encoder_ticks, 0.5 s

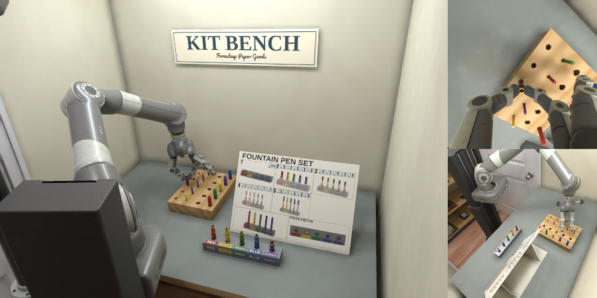R joints -32 59 -56 90 32 68 20, 671 -58 99, 2 -7 -100, 26 -96 7, 5, tips 0 -17 175, 30 109 169, 0 12 177, -30 112 167. Torso joints 798. Base. Camera -603 -365 875, 89 10 -45, 8 -100 -6
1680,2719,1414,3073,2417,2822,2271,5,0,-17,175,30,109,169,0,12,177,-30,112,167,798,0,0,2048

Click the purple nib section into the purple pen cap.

1590,2559,1363,3252,2353,2774,2153,0,0,-9,172,30,109,170,0,0,173,-30,99,175,799,0,0,2048
